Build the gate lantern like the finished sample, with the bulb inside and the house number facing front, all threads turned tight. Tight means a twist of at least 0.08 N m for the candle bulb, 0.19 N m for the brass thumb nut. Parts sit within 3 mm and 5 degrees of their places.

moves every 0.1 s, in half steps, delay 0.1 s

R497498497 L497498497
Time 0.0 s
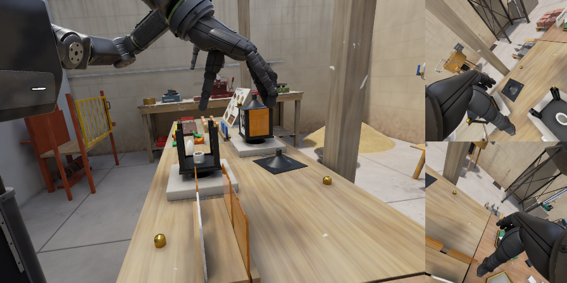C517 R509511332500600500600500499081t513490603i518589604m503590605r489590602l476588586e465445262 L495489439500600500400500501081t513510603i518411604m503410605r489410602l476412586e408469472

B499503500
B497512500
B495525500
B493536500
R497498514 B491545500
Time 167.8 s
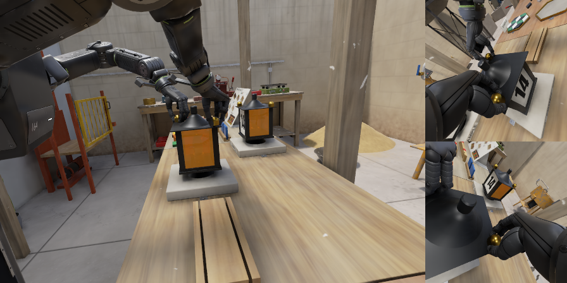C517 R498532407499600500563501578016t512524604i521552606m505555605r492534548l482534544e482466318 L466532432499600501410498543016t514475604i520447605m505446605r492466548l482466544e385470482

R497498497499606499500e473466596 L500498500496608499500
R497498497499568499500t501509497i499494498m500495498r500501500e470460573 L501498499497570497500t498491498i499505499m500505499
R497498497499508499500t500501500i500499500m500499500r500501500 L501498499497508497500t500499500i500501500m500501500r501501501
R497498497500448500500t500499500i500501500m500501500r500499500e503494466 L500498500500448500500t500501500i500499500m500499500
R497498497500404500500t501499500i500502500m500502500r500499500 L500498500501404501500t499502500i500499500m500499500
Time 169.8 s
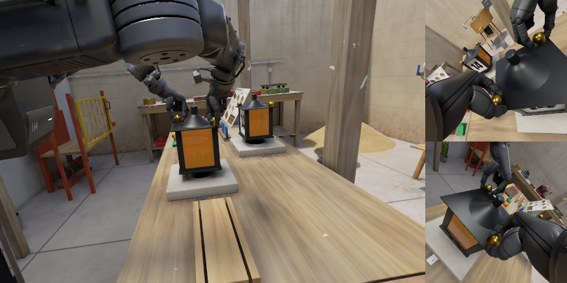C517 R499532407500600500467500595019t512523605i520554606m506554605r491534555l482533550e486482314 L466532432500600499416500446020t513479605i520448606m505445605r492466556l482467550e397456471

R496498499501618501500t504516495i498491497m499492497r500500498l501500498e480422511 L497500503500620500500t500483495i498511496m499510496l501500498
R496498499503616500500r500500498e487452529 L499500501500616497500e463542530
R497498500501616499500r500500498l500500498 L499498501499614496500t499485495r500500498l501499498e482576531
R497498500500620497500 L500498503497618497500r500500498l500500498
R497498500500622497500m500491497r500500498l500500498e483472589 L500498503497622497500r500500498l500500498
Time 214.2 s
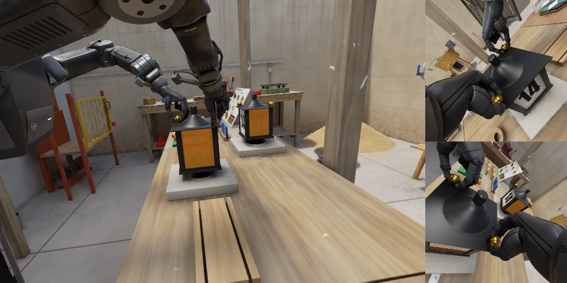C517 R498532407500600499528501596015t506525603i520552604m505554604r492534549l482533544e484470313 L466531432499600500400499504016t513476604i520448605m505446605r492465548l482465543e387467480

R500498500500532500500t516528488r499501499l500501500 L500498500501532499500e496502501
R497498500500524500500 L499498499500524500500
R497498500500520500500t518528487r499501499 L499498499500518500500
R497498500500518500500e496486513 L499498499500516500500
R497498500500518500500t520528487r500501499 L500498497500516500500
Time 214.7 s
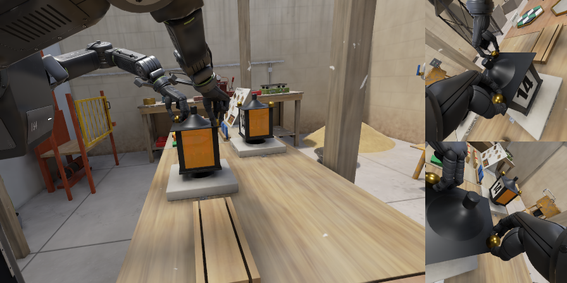C517 R498532407500600500552500586014t504526603i521552604m505554604r491535548l482535543e483467315 L466531432500600500405500530016t514476604i520447605m505447605r492465547l482464543e385468481

R499498501499516499500 L500498497499516499500
R500498500500516500500 L501498499499516499500t501475490i498511496m500511495r499499499
R500498500500516500500 L500498500500516500500t501473489
R500498500500518500500 L501498499500516500500t501472488i498512495m500512494
R499500499500500500500t511528487i497489496m500486494 L499500499500500500500
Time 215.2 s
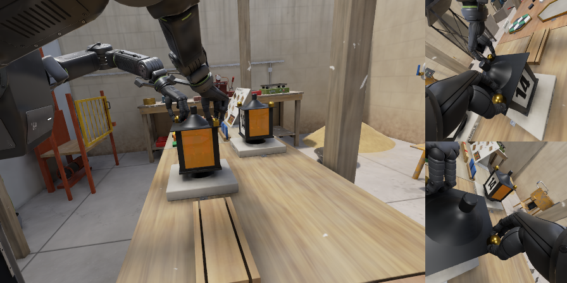C517 R498532407500600500561500579015t512525604i521552604m504555605r491536547l482535543e482465316 L466531432500600500409500542016t514476604i520447605m504447605r492464547l482464543e384469482

hold
Rt498518491m500484492
R499498493t492505498i499493497m501490495 L500498497
hold
R499498496
hold
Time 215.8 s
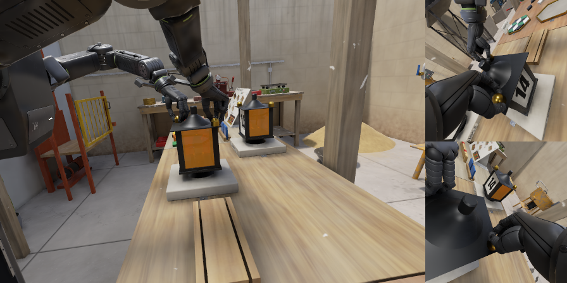C517 R498532408500600500562500578000t525544597i520549603m505553604r491536547l482535543e482465317 L466531432500600500410500543016t514475604i521447604m504446605r491464547l481464542e384469482

Rt492507497i498491497m500488495
Rt492509497i498490497m500486495
hold
Rt493506497i499492497m499488495r500500501 L500498497500508500500
R500500489t493492503i500501500m499498498r500500503l500500502 L500500497500522500500t500473489
R500500486t491477506i501511501m500508500r500498507l500499503 L500500497500536500500
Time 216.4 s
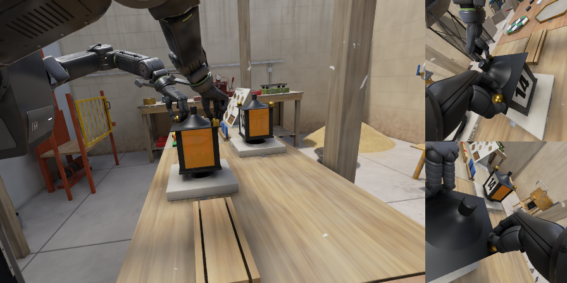C517 R498531409500600500562500578000t523544598i519549604m506553605r491536547l482535543e482465317 L466531432500600500411500546016t514475604i521447604m504446605r491464547l482464542e384469482

Rt490471506i501515501m500511500r500499505l501498506 L500498497503542500500
Rt488467507m500511501 L500498497503544500500
Rt486463506m500506501r500500502l500499503 L501500496500544500500
Rt487475500m500501500 L501500496500546500500
Rt497496500r500500502l500500501 L500498497500546500500e518522499
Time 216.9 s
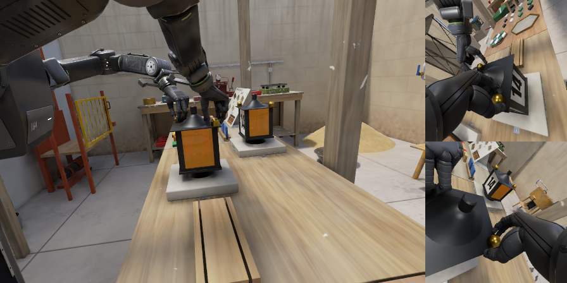C517 R498531407500600500562500578040t512511605i520564605m506565606r492534554l482533549e482465316 L466531432500600500430500571016t513475604i521447604m504446604r491464547l481464542e386474483

Rt502506500 L500498497500546500500
Rt503509501r500500501 L500498497500546500500
Rt502506500 L500498497500546500500
R499498499 L500498497500544500500
L500498497500536500500
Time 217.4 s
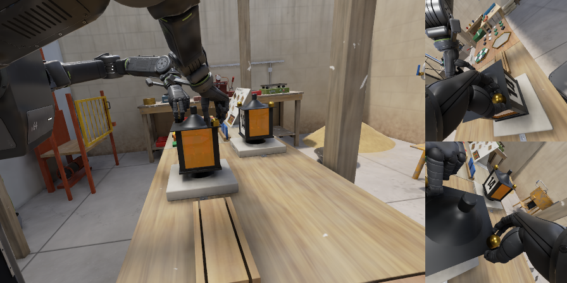C517 R498531407500600500562500578037t512514605i520564605m505564605r492534555l482533550e482465316 L466531432500600500459500591016t513475604i521447604m504446605r491464547l481464542e390479482

L500498497500522500500e519504493
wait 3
Lt500479492i497510497m500510496
Lt500493498i499503499m500503499
Lt500501500i500499500m500499500
Lt500501500
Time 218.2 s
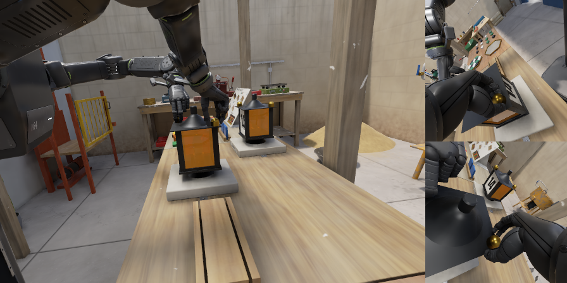C517 R498531407500600500562500578036t512515604i520564605m505564605r492534555l482533550e482465316 L466531432500600500471500596017t513475604i521446605m504446605r491464547l481464542e393480482

Lt500501500i500499500m500498500
Lt500501500i500498500m500497500
Lt500506500i500494500m500494500r500501501l500501501
Li500493500m501496500l501502502
Lt499505500i499496501r500502505l501503504
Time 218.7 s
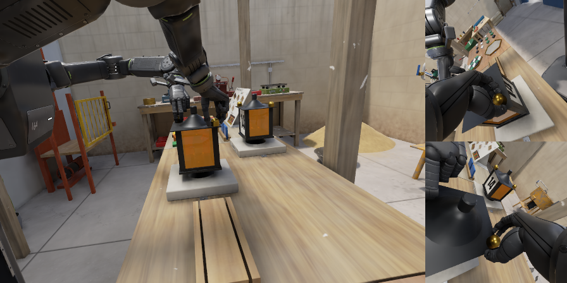C517 R498531407500600500562500578036t512515604i520564605m505564605r492534555l482533550e482465316 L466531432500600500471500596027t513480605i521442605m504441605r491464547l481465543e393480481

Lt499501500r500501504l500501504
Lm500499500r500502504
Lt500499500r500500504l500500501
Lr500500504l501500501
L500498497l501500501
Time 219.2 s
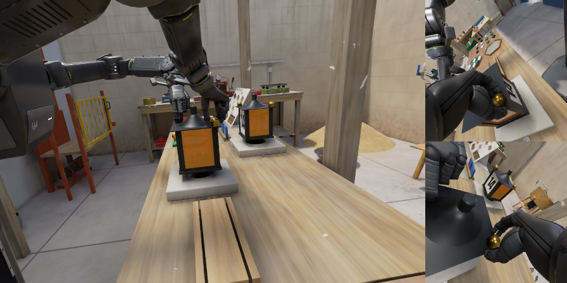C517 R498531407500600500562500578036t512515604i520564605m505564605r492534555l482533550e482465316 L466531432500600500471500596031t512483605i520439606m505439605r491467553l481467547e393480481

L501500496501496501500l500500501
L501500496501472501500l500500501
L500500497500444500500l500500501e473478507
L499498499501412499500
L497498500501390499500l500500501
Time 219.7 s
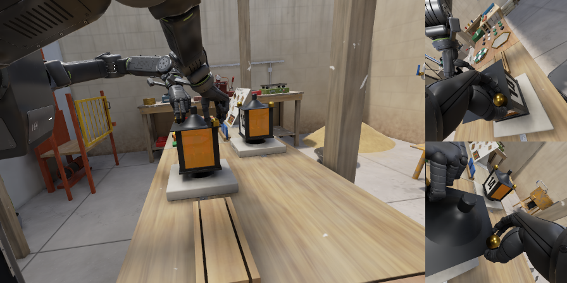C517 R498532407500600500562500578036t512515604i520564605m505564605r492534555l482533550e482465316 L467532432499600501457499590031t513482605i520439606m505439605r491466555l482467549e391479482

L496498499500380497500
L496498496499380499500
L499498496499380499500l501500501
L501498496500374497500i499499499
L504498499500378494500
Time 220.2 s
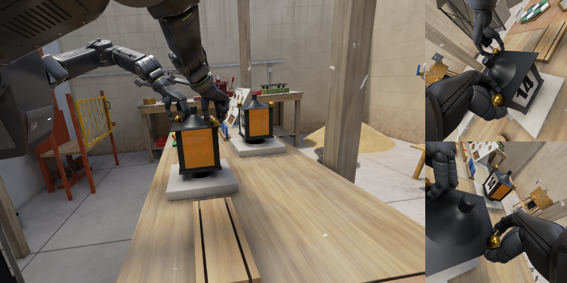C517 R498531407500600500562500578036t512515604i520564605m505564605r492534555l482533550e482465316 L466532432498600501401498515031t513482605i520440606m505439605r491466556l482467550e386466480

L504496499500394494500
L501496499501426496500
L499498499501460499500i501500501
hold
hold
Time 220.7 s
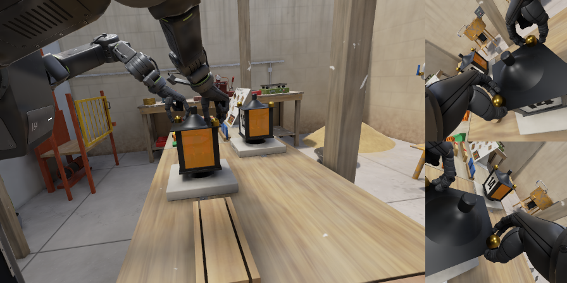C517 R498531407500600500562500578036t512515604i520564605m505564605r492534555l482533550e482465316 L466531432500600500411501455031t513482605i520438605m505439605r491466556l482467550e397463475

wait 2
Lt500499500i500502500
hold
Lt501491498i499505499m500503499r500500499l500500499
Lt500497500i500502500m500502501r501500500l500501500
L497498500t500494499i500504499m500502500r500500499
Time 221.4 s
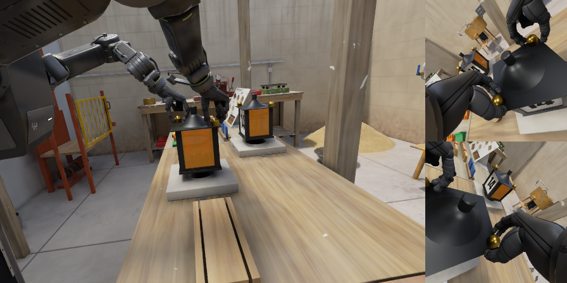C517 R498531407500600500562500578036t512515604i520564605m505564605r492534555l482533550e482465316 L466531432500600500411500454026t513479604i520442605m505440604r491466555l482467550e397463475

Lt501485496i499508498m500506498r500500498l500500498
Lt502475491i498513496m500511496l501500498
Lt499502501i500498501m500499501r500500501l500500501
Lt499501501i500498501
Lt500490497i500503499m500502499r500500501l500499500
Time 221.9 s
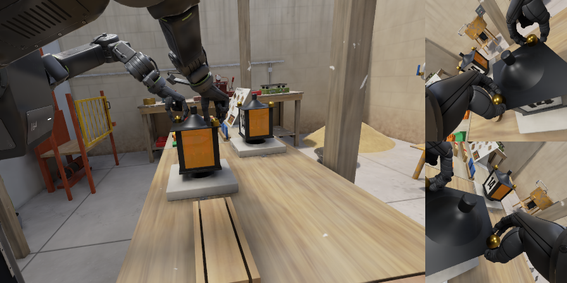C517 R498531407500600500562500578036t512515604i520564605m505564605r492534555l482533550e482465316 L466531432500600501411500455021t513478604i519445605m505444604r492466554l482468549e397463475

Lt502477492i499510497m500509496r500500497l501500498
Lt503471488i499513496m500513495r500500497l501500498
Lm500509497l501500498
Lt502472489i498513496m500511497r500500498l500500498
L500498500500510500500m499511496r500500498
